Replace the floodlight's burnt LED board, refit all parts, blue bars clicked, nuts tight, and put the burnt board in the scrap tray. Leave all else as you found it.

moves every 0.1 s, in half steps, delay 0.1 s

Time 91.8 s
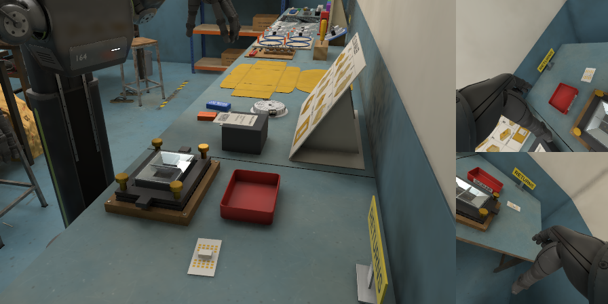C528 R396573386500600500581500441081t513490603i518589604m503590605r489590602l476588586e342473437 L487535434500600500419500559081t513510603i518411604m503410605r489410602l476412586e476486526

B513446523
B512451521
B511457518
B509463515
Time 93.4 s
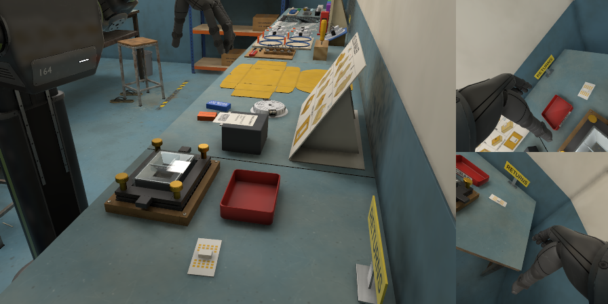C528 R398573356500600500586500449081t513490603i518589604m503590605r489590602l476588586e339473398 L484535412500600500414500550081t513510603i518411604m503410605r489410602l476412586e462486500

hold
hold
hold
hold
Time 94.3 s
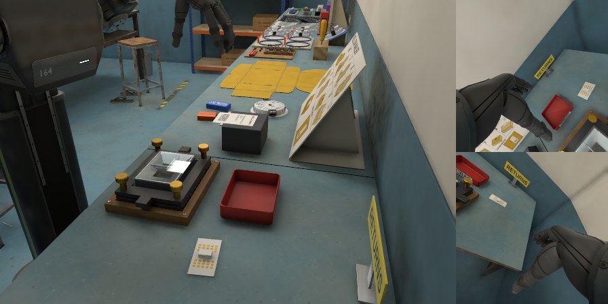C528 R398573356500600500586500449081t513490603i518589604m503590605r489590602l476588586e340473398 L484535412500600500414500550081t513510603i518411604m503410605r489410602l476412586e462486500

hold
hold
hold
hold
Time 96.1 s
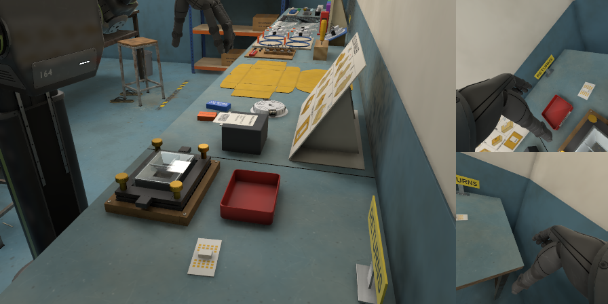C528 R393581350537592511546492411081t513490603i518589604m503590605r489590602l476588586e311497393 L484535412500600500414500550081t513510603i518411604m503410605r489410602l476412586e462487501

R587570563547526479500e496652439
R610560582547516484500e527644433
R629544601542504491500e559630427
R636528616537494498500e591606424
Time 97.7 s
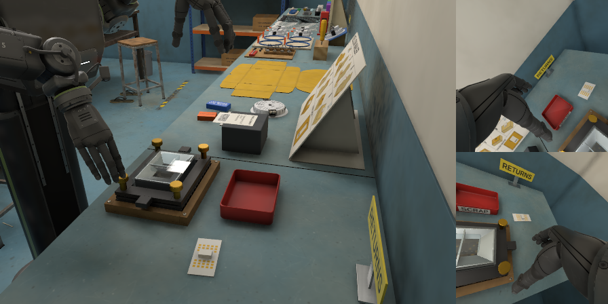C528 R439586400505599516557510418081t513490603i518589604m503590605r489590602l476588586e367516367 L484535412500600500414500550081t513510603i518411604m503410605r489410602l476412586e462487501

R494476487474500509500e530450524
R495484491481500505500
hold
hold
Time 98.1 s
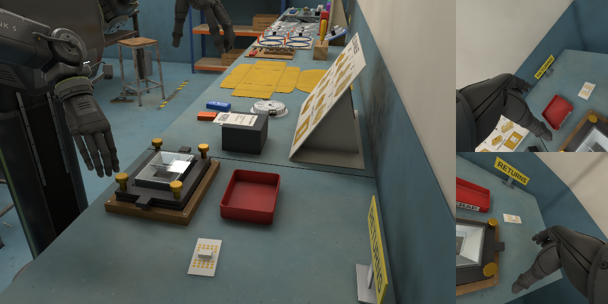C528 R438583397500600501557500418081t513490603i518589604m503590605r489590602l476588586e372506371 L484535412500600500414500550081t513510603i518411604m503410605r489410602l476412586e462487500

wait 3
R498498504
R498496507
hold
hold
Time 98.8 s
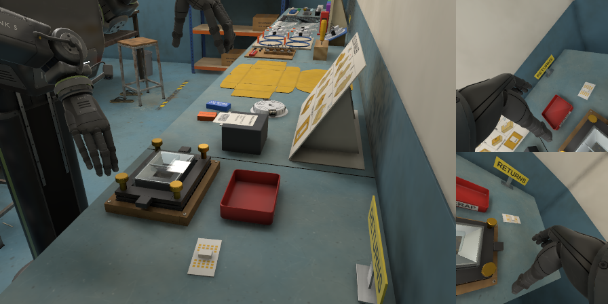C528 R438582397500600500557500418081t513490603i518589604m503590605r489590602l476588586e372506372 L484535412500600500414500550081t513510603i518411604m503410605r489410602l476412586e462487501

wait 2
Rm500498500
Ri498500500m500484499r500491501l500498501
Ri496500500m500463488r500464495l502480506
Ri496500500m501454468r502446473l505455497
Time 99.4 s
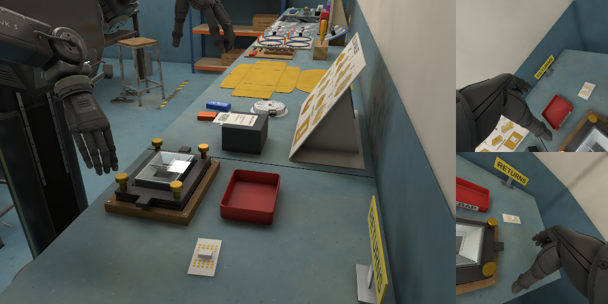C528 R438582397500600500557500418078t513490603i516589604m503571603r489576603l477582589e373506372 L484535412500600500414500550081t513510603i518411604m503410605r489410602l476412586e462487501

Ri497500500m502465463r502457456l506449473
Rm501485473l503468461
Rm501496489l502490471
Rm500499495l500500486
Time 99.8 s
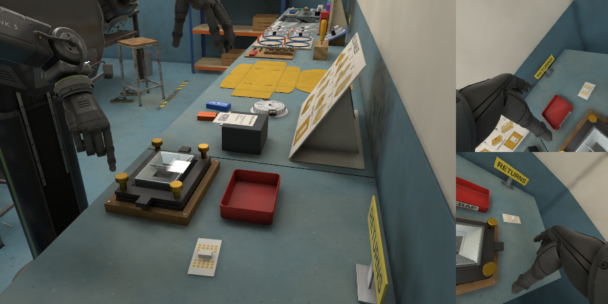C528 R438582397500600500557500418061t513489603i513589604m505537567r491533561l482532558e372506372 L484535412500600500414500550081t513510603i518411604m503410605r489410602l476412586e462487501

Rm500500496r500501496
Rm500500497l500501497 Lm500501500
Rl500500499 Li498500500m500516499r500509501l500502501
Li497500500m500537488r500536496l502520506
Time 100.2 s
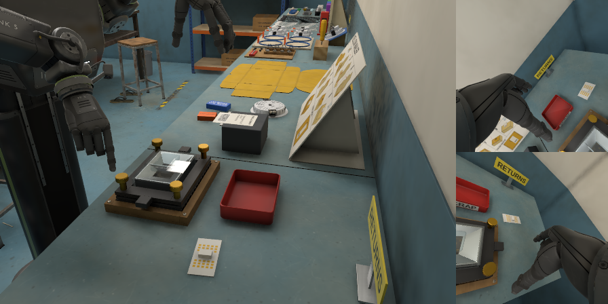C528 R438582397500600500557500418061t513489603i513589604m505537563r491534556l482533550e372506372 L484535412500600500414500550081t513510603i518411604m503411605r489410602l476412586e462487501

Rr500500499 Li496500500m501547468r502554473l505545497
Li497500500m502535463r502544457l506551473
Lr502520462l503532461
Lm501504489l502510471
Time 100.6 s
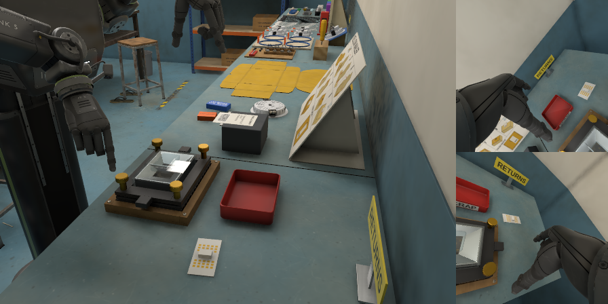C528 R438582397500600500557500418061t513489603i513589604m505537562r491534555l482532550e372506372 L484535412500600500414500550061t513510603i513411604m505463569r491467564l482468565e462487501

Lm500501495l500500486
Li500501500m500500496r500499496
R502510514500506500500t500506501i500495501 L499516511500510500500t500494501i500506501
R507528533500516500500t500511501i500489501e566488523 L499542527500524500500t500489501i500511501
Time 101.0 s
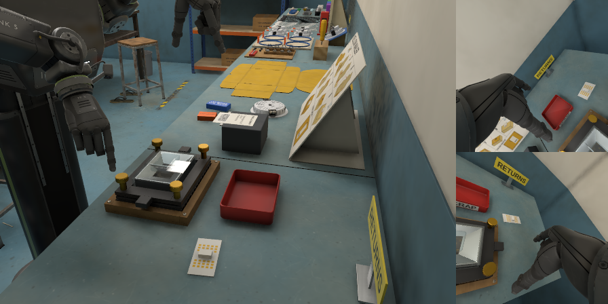C528 R438582397500600500557500418060t513490603i513589604m505537562r491534555l482532550e372506372 L484535412500600500414500550059t513510603i513414605m505464563r491467557l482468551e462487501

R512546552501528502500t500512501i500487501e609476550 L498570541500548500500t500488501i500511500
R517558564501538502500t500513500i500487500e635470572 L500584550498570501500t500487500
R516562560500540500500t500512500i500487500e632484577 L498592551498586501500t500488500i500508499
R512562545500538500500t500512500i500488500e611498571 L495590551498592501500t500488500i500511500
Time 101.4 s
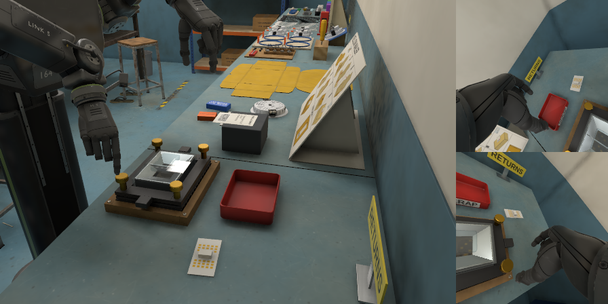C528 R441591406500600500540501408034t513507605i513570605m505537562r491534555l482532550e393502381 L484548419500600500436500577035t513493605i513428605m505464563r491466556l482468551e472493512

R503556526500532500500t500507500i500493500e582508554 L494592549500594500500t500494500i500507500m500500499l501499499
R499546511500524500500t501523496i502479496m500500498r500500498l501501498e557510541 L494592549500594500500t501478496i501522496m500500498r500500498l501499498
R498532504500516500500t500502500i500499500m501500500r501500500l501500500e536510525 L496592548500594500500t500499500i500502500m500499500r500500499l501500500
R498518501500510500500t500504499i500496499m500500501r501500500 L496592548498594501500t500498500i500504500m500500501
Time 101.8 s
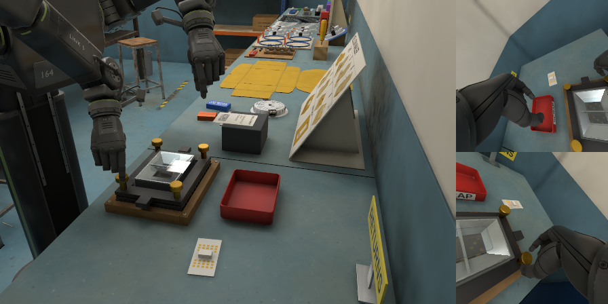C528 R441599409500600500526500403011t513522603i514556604m505537561r491534555l482533549e403503388 L484562426500600501479499598012t513479603i513444604m505464561r492466555l482467549e480503521

R498510501t500493501i499508501m500500501r500500501l500500501 L497592549498596501500t499507501i499492501m500500501r500500501l500500501
Rt500496501i499505501 L497592549498596501500
L496592548500596500500
Ri500501500 L496592548500596500500e508596491
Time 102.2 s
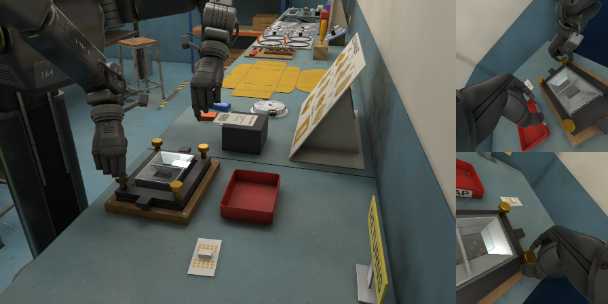C528 R442601409500600500523500403021t513516605i513563605m505537562r492534555l482533550e405504390 L483577434500600500533500594021t512484604i513438605m505463562r492466555l482467550e487523528

Ri500499500 L496592542500594500500e501582476
R497500500 L497590537500590500500e496568464
L495580525500580500500e493558454
L496566514500564500500e492544450
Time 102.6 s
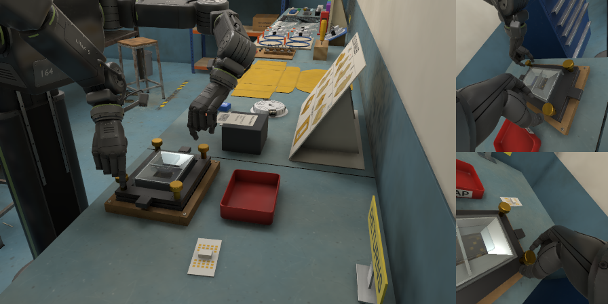C528 R442601409500600500523500403022t513516605i513563606m505537562r492534555l482533550e406503390 L483593441500600500576500564022t512484604i513437605m505463562r492466556l482467550e487537526

L497544505500544500500e492528460
L498526501499526498500
L498512501499514498500
hold
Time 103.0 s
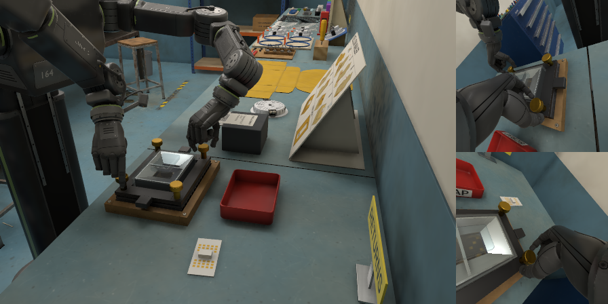C528 R441601409500600500523500403022t513516605i513563606m505537562r492534555l482533550e405504390 L483601442499600500590501543022t512484604i513437605m505463562r492466556l482467550e486543520

hold
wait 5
R497498500 L497498503
hold
hold
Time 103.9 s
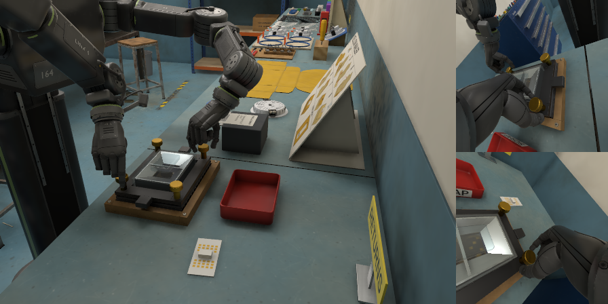C528 R441601409500600500523500403022t513516605i513563606m505537562r492534555l482533550e405504389 L483601442500600500591500541022t512484604i513437605m505463562r492466556l482467550e486544519

hold
R497500500500496500500t500504500i500496500 L496498498500496500500t500496500i500503500
R496500498500492500500t500506500i500494500 L494498499500492500500t500495500i500504500
Rt500506500i500494500 L494498499t500495500
R496498498t500506500i500494500 Lt500496500i500504500
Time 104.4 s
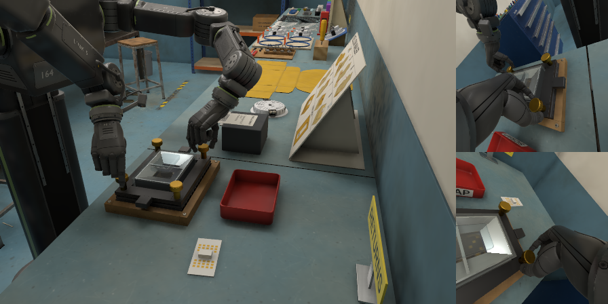C528 R441601409500600500525500403015t513520605i513559606m505537562r492534555l482533550e405504389 L482601442500600500590500544017t512481604i513440605m505464562r492466556l482467550e486544519

R497498500500496500500t500501500i500494500 L497498500500496500500t500496500i500504500
R499498498500488500500t500502499i500497499 L497498500500488500500t500501500i500504500
R500500500500460500500t500509498i501492498m500500499r500500499l500500499 L497498500502460499500i500504500
R498500501500426500500t501515496i502488496m500500497r500500497l500500498e456500466 L498498501502426499500i500504500e505484556
